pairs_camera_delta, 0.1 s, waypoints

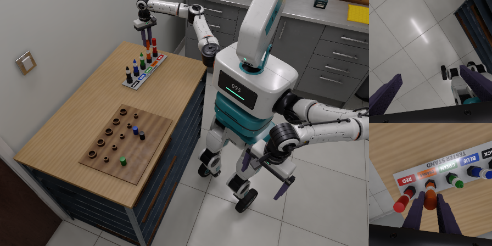R -233 -499 1656, -1 63 78, -81 45 -38, 26. L 260 199 899, -1 63 78, -67 -58 46, 128. Base. Camera 1129, 1 -63 -78

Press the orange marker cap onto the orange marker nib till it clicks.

R: position x=-1 y=+9 z=+11 rotation rx=+0.0 ry=+0.3 rz=+0.1 grip=-11 | L: position x=+0 y=+1 z=+1 | base forward=+0 left=+0 turn_left=+0.0
